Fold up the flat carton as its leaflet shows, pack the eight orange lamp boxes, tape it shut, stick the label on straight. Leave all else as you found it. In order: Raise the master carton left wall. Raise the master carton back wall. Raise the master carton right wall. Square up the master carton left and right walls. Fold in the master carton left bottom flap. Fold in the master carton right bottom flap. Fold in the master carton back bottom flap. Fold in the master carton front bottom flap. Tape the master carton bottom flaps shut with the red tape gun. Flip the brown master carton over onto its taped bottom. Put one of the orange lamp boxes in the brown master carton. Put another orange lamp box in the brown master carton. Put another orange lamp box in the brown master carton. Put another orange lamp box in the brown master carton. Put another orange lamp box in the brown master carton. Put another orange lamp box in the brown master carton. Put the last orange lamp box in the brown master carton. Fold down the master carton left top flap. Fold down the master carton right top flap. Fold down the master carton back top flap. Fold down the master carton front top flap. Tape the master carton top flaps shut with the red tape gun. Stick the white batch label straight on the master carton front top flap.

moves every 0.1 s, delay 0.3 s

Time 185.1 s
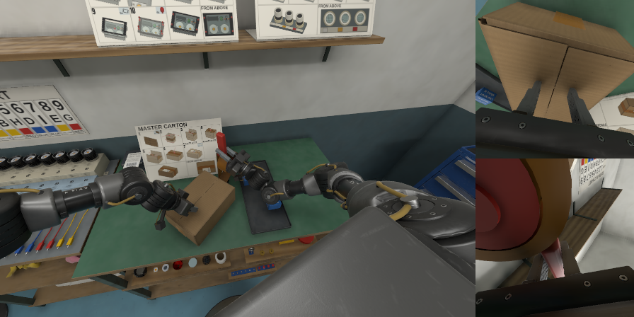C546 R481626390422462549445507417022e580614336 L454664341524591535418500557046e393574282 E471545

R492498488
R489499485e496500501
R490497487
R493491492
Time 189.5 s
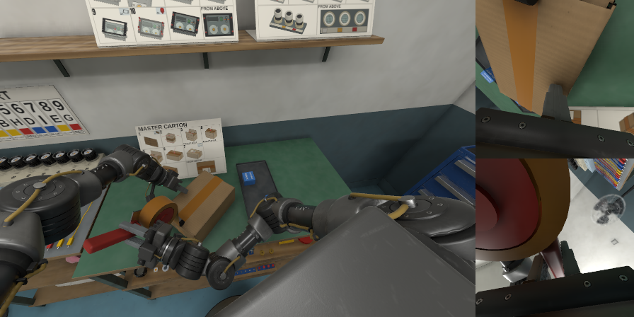C546 R420621300407475529463575445022e532632318 L445664359548587513423535553000e412576291 E471545

R495504494499500500500 L499505500
R490508487500500499500
R491514489500501499500 L499505500
R496517497502501499500 L499505500
R503510507503500498500
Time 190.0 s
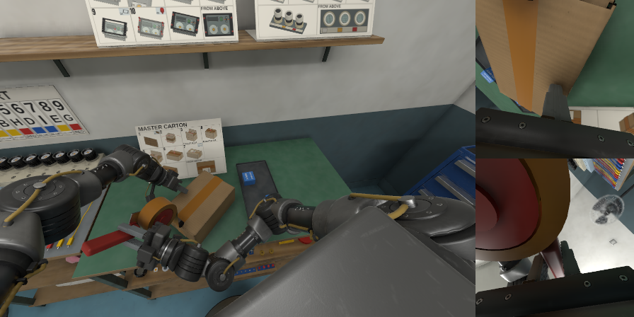C546 R419622298407476528464576446022e531632316 L445664359548587513423535553000e412576290 E471545

R507500512e507494514
R506501511503500498500e505495511
R502511507e503498505
R500518503505500497500e502501499
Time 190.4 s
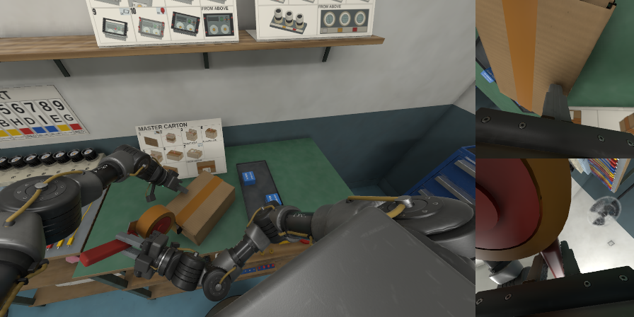C546 R417628295407476528464576446022e530634312 L445664359548587513423535553000e412576291 E471545

R500520501e501502497
R500521501e501502496
R500520502504501497500e500502496
R500513502504501497500e501501499
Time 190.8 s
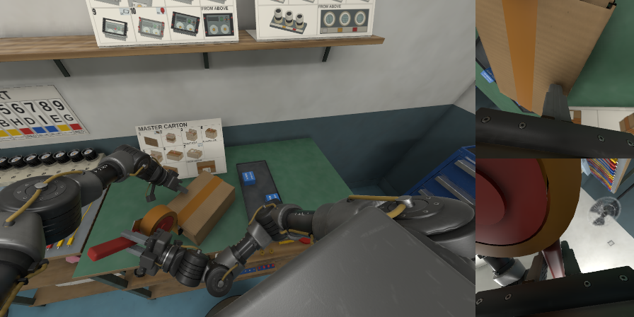C546 R418630297407476528464576445023e531634313 L445664359548587513423535553000e412576291 E471545

hold
R500501503
hold
hold
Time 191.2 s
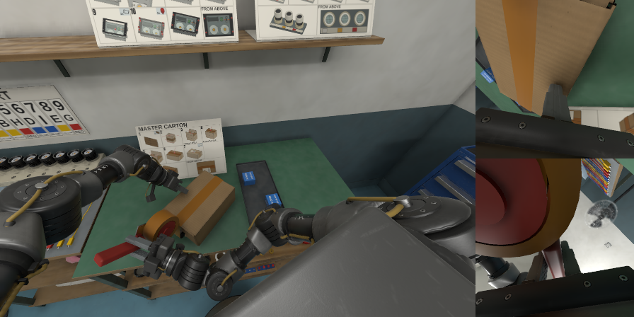C546 R418638296407477528465577447023e531636310 L445664359548587513423535553000e412576291 E471545

R494505494
R487505484503500498500
R486489481500500500500
R490471487496500502500
R495465495e491493507
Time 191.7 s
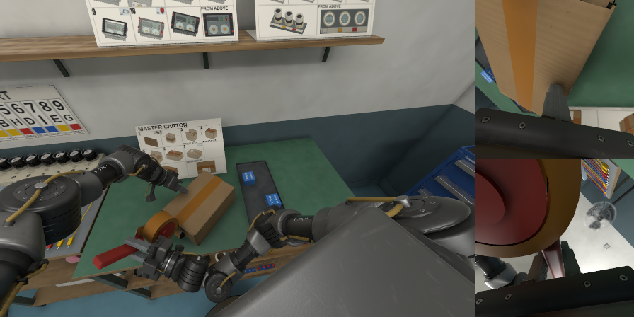C546 R416639294407477528465578448023e530636309 L445664359548587513423535553000e412576291 E471545

R500468500e494491513
R508460505e500490520
R519453509e508489525
R537465517e527491530
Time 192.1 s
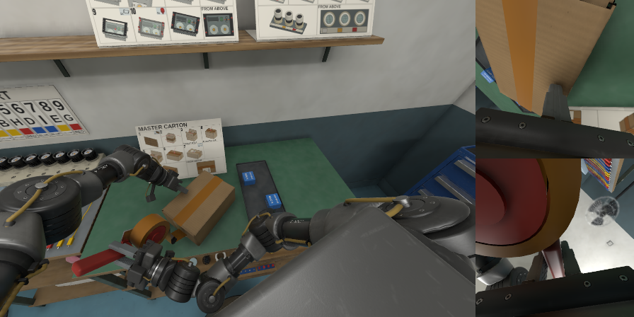C546 R413629290407477529464575445023e526636306 L445664359548587513423535553000e412576291 E471545

R553484524e546494530
R563496528e559494530
R565498528e563490527
R564499528e565486525
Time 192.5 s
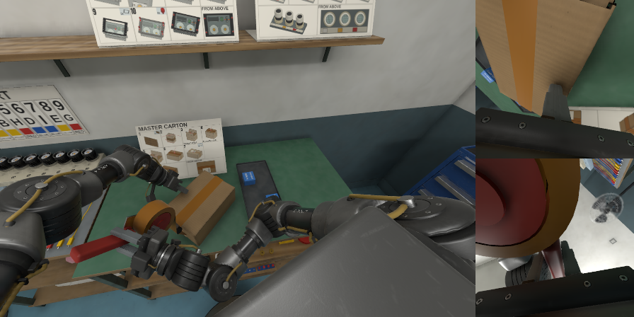C546 R421615293407477529464576445023e530632315 L446664359548587513423535553000e412576291 E471545

R563500527e568481523
R563501527501499498500e570473522
R564501527502498495500e573462522 L499503501
R564502526502496488500e578446523 L496491502
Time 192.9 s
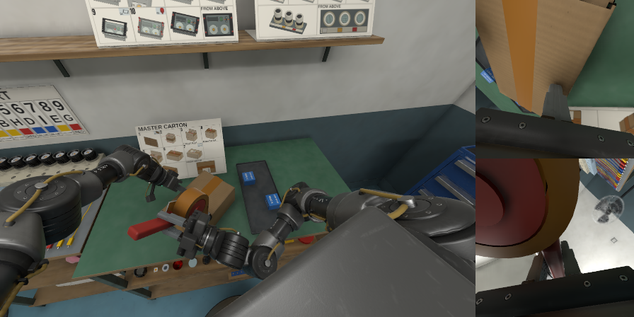C546 R450614305407477529464576445023e555629326 L445664359548587513423535553000e412576291 E471545

R563504526503494483500e581429521 L493479504
R563504525504493480500e586416510 L494479504
R564504524504492479500e587409492
R566504523504492479500e584409473
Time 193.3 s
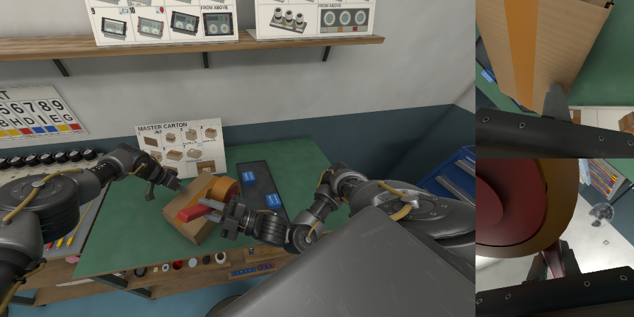C546 R476614314404487525475579445023e584614334 L444661359547587513422535553000e411575290 E471545

R567505524504491479500
R566506524504491479500
R567509525504491478500
R567514524503491478500
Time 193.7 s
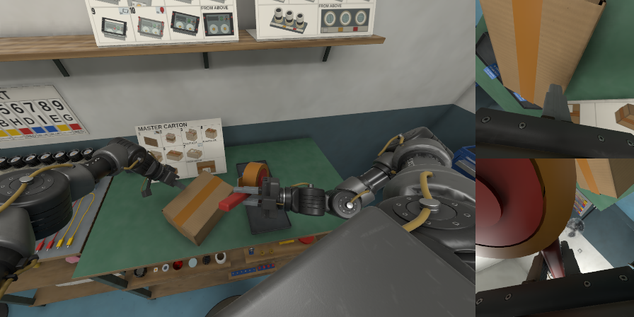C546 R502616324402513515503585447022e618580332 L443658359547587513422534553000e410572290 E471545

R567519525503490479500
R566526525503490479500
R563533524502490479500
R560539522502489480500
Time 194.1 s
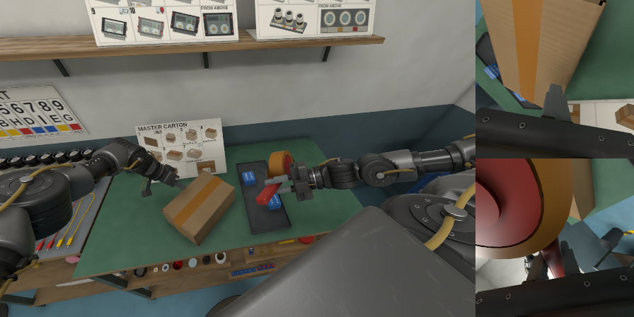C546 R528620333408540503534581453022e639558310 L444658360547587513422534553000e410572291 E471545

R559542521502488480500
R558543521502488480500
R558544521502489480500
R558543520501488480500
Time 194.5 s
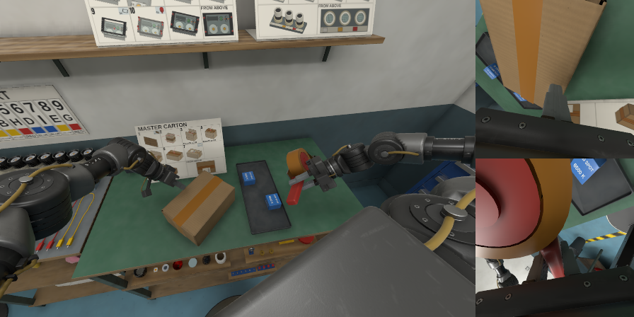C546 R553633342422562491561570462022e642555304 L443658359547587513422534553000e410572290 E471545

R559543520501488481500
R559542520501487481500
R560542520500487481500e475516534
R560542520500487481500
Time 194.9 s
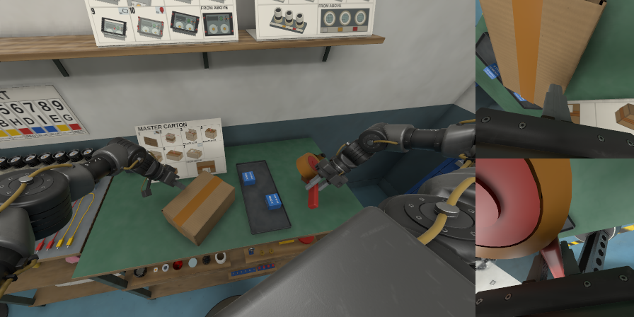C546 R573649349440578481580554473022e637558313 L443658359547587513422534553000e410572290 E471545

R560541522500487481500
R559540520499487481500
R557537519498486481500
R547529515498486481500
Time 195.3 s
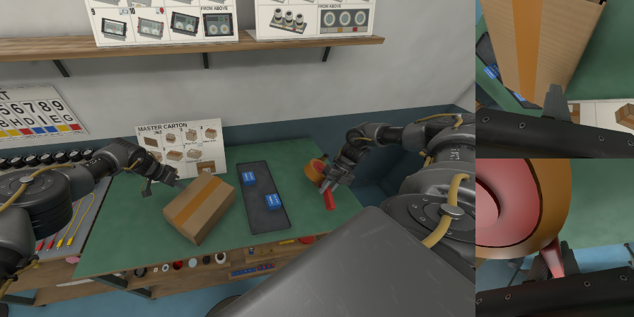C546 R599668358469590470595530491022e627565327 L443658359547587513422534553000e410572290 E471545

R533520510498487483500
R519514506500491488500
R509513502
R504511500
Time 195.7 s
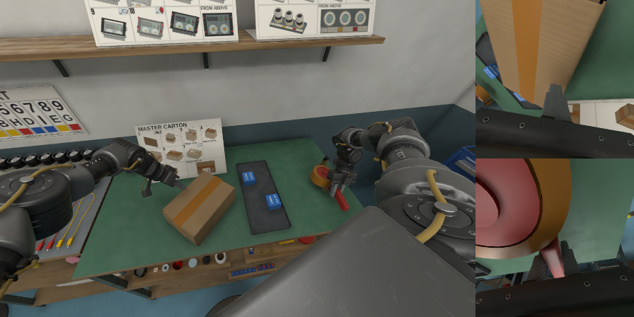C546 R619682364497593462599506509022e608578341 L443658359547587513422534553000e410572290 E471545

R501508501
hold
hold
hold
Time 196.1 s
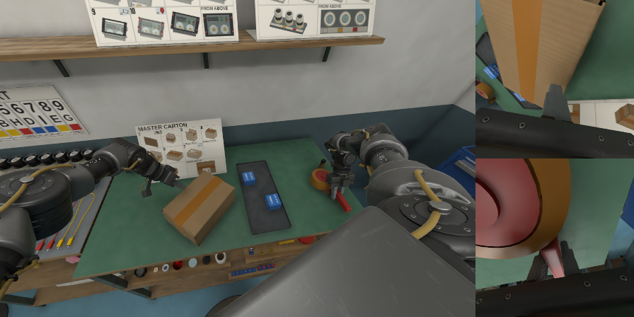C546 R622688365507592462599499515022e600585344 L443658360547587513422534553000e410572290 E471545

hold
hold
hold
R500499500500501501508
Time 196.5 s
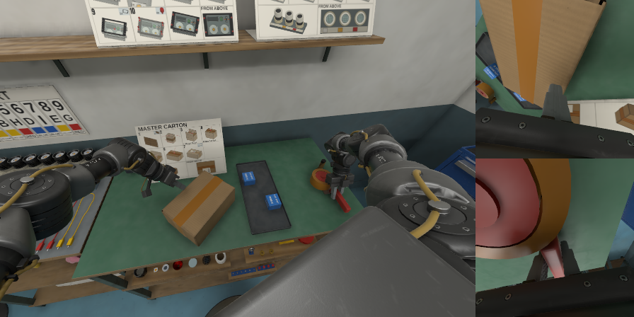C546 R622688365507592463599499515022e600585344 L444658359547587513422534553000e410572290 E471545

hold
R500500499500500500518
R500500499500500500500
hold
hold
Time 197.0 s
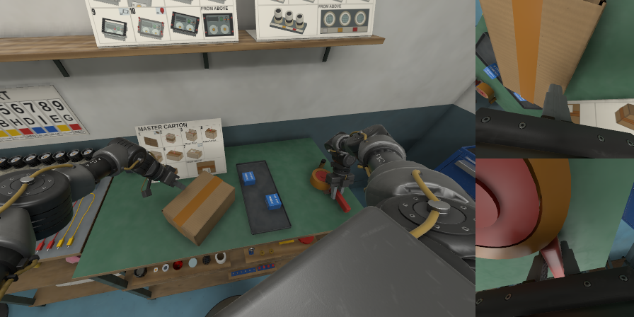C546 R622688365506593463599499514029e599586344 L444658360547587513422534553000e410572290 E471545

R500500500500500500520
hold
hold
hold
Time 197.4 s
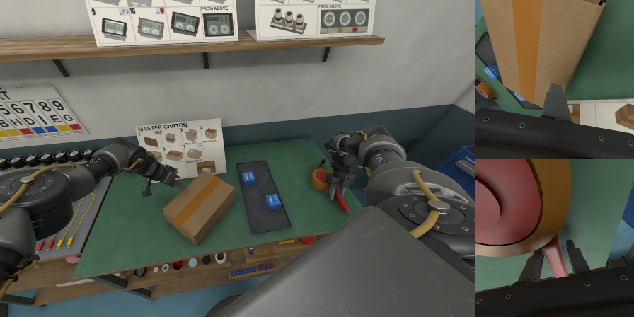C546 R622688365506593463599499514040e599586344 L443658360547587513422534553000e410572290 E471545

R500498500
R499488504
R498478508
R498471511
R498472510
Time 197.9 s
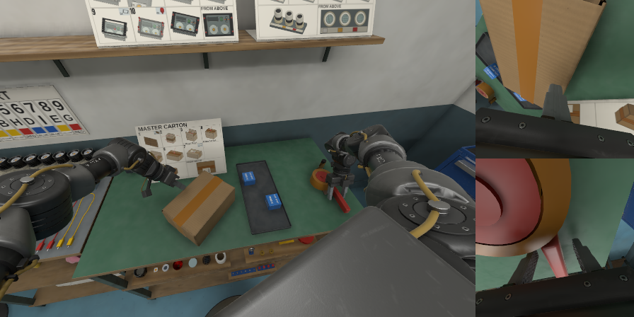C546 R622688365506593463599499514060e599586344 L444658360547587513422534553000e410572290 E471545

R499482507
hold
hold
hold
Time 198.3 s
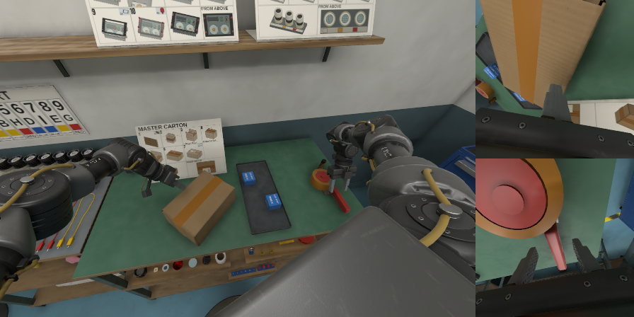C546 R622677370506593463599499514060e601579346 L444658360547587513422534553000e410572290 E471545

hold
hold
R499499499
R499499499 L499500499
hold
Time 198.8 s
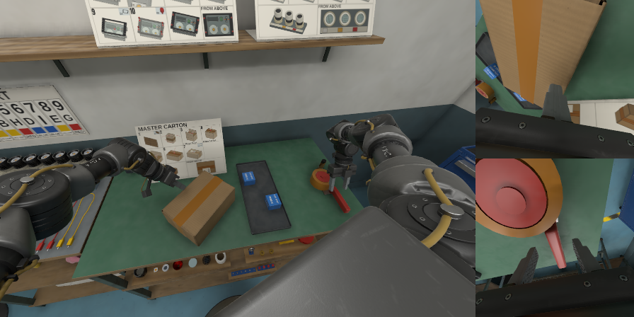C546 R622677370506593463599499514060e600578346 L444658359547587513422534553000e410572290 E471545

hold
hold
R489496500502503502500 L493499501506500504500
R476492501505505503497 L486497501511501507500
R458485501506506504500 L475492500514501509500
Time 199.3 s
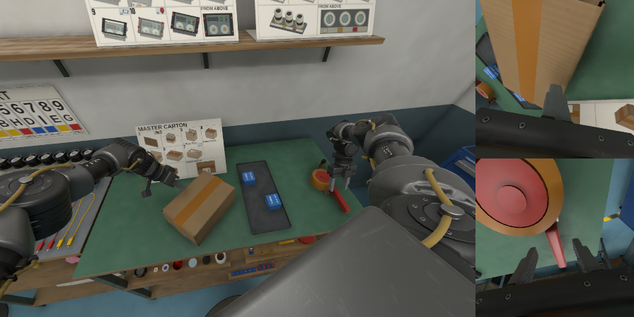C546 R622677370506593463599499514060e601578346 L443658359547587513422534553000e410572290 E471545

R443479500507506505500 L467490499514502509510
R434476501507506505492e519478491 L461490499514501510507
R433476502506506505489 L461491499514501510508
R432477502505506505500 L461490500513501510500
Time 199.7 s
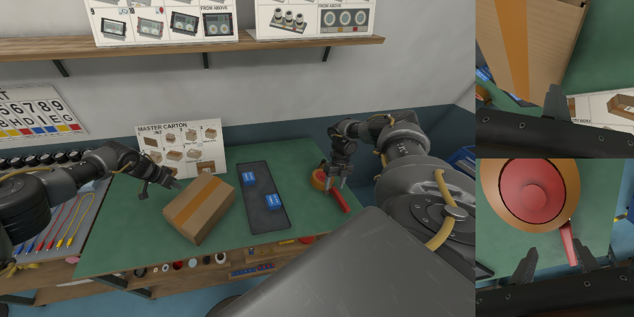C546 R613674370501594467600502509059e608572342 L438657360540589523421521557000e399570286 E471545

R432477501505506505494 L461490500512502511503
R433477501506506505500 L461490499512502511500
R433476501506506506494 L461489498512501512503
R432476501505506506500 L460490498512500512500
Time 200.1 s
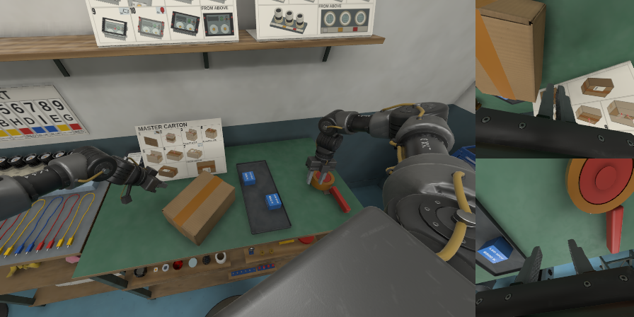C546 R586664371493597476600507501046e613565340 L423653360528587540420498560006e385566278 E471545

R432476501505506506495 L461490499512501512500e481492482
R433477502505506506500 L461490499511501512500
R433477502505506506494e474494517 L461489499511500513505
R434477501505506506500 L461489498511500513500
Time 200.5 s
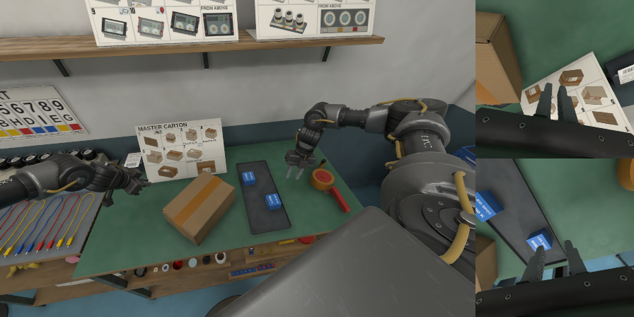C546 R559655372485598485599515494034e610563343 L407648359515583554424475560011e375563270 E471545

R433475501506506506494 L461489498510500513500
R433475501505506506500 L460488498510500514500e487496483
R432476501505506506495 L461488498510500514505e489496485
R433477502505506506500 L461488498510499514500
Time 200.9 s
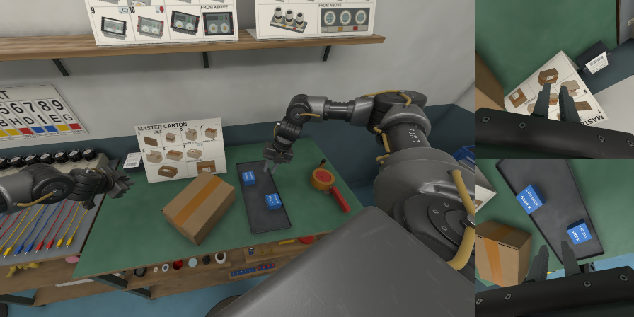C546 R532645372476597494596523487023e600561349 L391644359501575566431453555016e368560262 E471545

R434477501505506506496 L462489498509499514500
R434475502505505506500 L461488498508499514500
R433475501505505506494 L461488498508498514505e490510482
R433475501505506506500 L461488497509498515500e491511483
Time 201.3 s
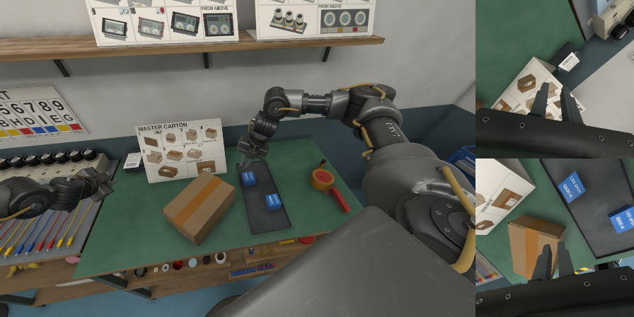C546 R508637373470595503593530481012e584560356 L377640358489566575440436548021e363560256 E471545

R434476501505506506500 L461488496508498515500e493510487
R434476502505506507500 L461487497508497515500e494512486
R434475502505505507500 L462487497508497515500
R435476501504505507500 L462489497507497515500
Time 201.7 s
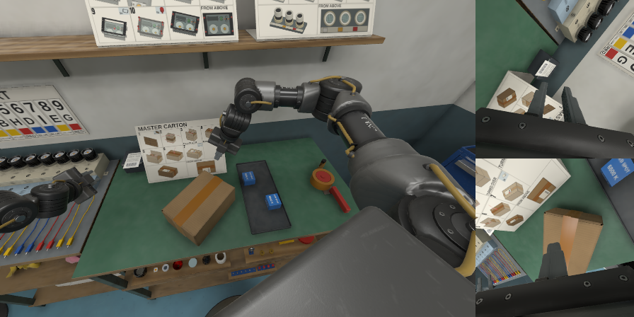C546 R477626374462592513588540476000e564557360 L359635357474551582456418537026e360563249 E471545

R438476501505506507500 L464487497507496515500
R451481502505506507500 L472490497507496515500e501516497
R467487502504505507500 L481492498506496514500e502519499
R484493502503503505500 L491496499504497510500e503514501
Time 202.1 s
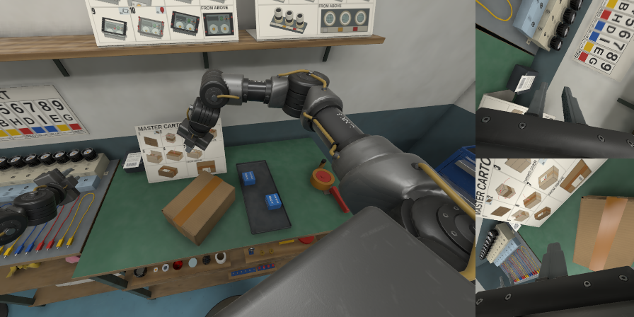C546 R450616374455587521582549472000e542553359 L343629356462536585473407527026e358567245 E471545

L498497500e502505502
hold
R502501500500500500500
hold
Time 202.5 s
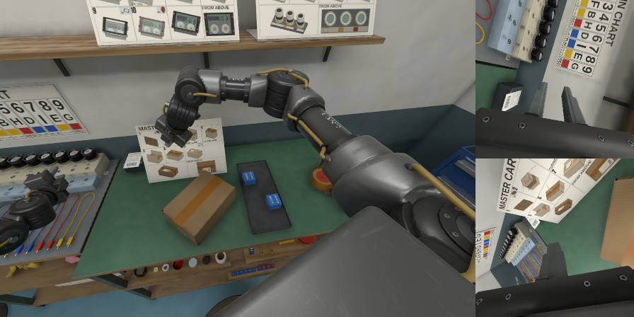C546 R435610375450582529576557469000e532552357 L335626356452521585489402519026e359572245 E471545

L500500500
hold
L501500501
L501500501
